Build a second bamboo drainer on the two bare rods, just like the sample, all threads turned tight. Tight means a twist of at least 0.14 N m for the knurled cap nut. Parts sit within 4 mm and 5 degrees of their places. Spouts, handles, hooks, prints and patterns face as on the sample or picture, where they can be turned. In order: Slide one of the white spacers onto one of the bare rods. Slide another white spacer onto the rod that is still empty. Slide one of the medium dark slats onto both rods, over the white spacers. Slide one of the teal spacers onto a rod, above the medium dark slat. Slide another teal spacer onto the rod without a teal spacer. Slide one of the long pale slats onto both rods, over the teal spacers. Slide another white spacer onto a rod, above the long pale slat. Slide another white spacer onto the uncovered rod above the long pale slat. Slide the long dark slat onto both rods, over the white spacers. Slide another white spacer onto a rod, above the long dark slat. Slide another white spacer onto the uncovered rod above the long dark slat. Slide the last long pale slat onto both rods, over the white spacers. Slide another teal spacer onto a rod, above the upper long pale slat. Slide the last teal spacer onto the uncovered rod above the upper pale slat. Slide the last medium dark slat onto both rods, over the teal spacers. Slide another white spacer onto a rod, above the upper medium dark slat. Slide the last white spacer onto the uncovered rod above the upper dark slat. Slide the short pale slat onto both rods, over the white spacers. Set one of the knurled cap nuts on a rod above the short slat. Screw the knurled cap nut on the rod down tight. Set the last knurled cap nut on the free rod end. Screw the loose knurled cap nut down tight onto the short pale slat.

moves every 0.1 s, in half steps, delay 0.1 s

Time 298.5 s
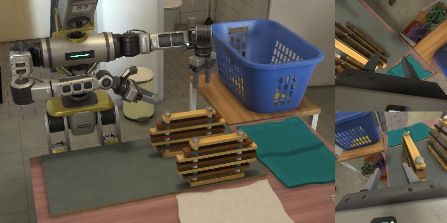C529 R486721679582552525530500405060e371698643 L532717697500600499568500573060e531692762

R514468547495500521500 L497498517501490502500
R511478532497500512500 L498498507
R507488520499500508500
R503494508498500504500
hold
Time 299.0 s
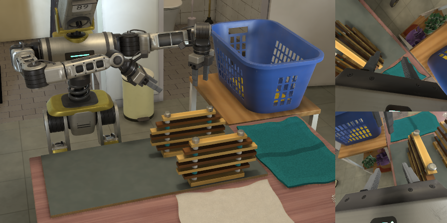C529 R489715689573564523530500404060e383684648 L531716701500600500564500577060e530692766

R500500500500500500500
hold
hold
hold
hold
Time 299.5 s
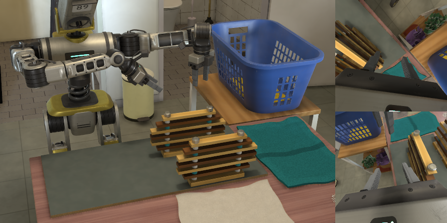C529 R489715689573564523530500404060e383684648 L531716701500600500564500577060e530692766

hold
hold
hold
hold
hold
